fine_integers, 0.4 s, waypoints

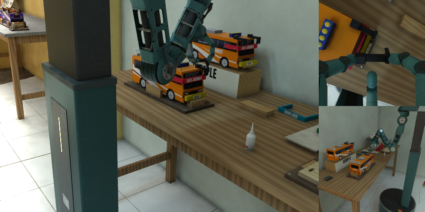R 392 111 197, 30 -1 -95, -3 -100 0, 43, tips 0 -39 152, 36 21 152, -7 4 143. Base. Camera -436 -806 481, 55 76 -36, 82 -58 3
39151,11098,19723,31026,-525,4789,4267,0,-3922,15175,3596,2076,15201,-707,408,14253,0,0,0

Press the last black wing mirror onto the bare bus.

35165,14760,19804,31368,-7264,-1117,2747,0,-1352,14294,96,376,13802,-717,372,14257,-6,0,-4
